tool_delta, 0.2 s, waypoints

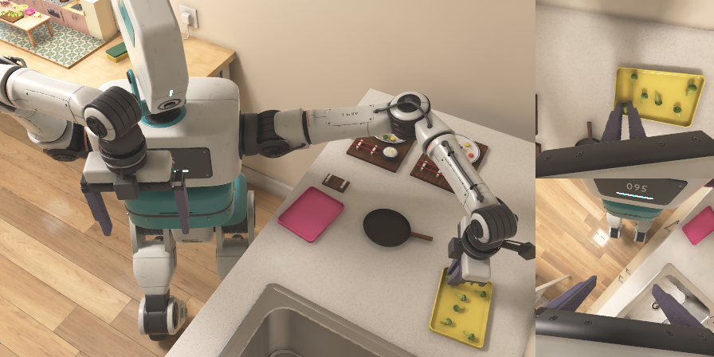R -219 713 551, 0 100 0, 100 0 2, 128. L 412 967 606, 4 98 20, -17 20 -97, 13. Base. Camera 991, 0 73 68, 100 0 0

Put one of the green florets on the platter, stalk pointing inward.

R499500500 L501493488499500500498 B500500501
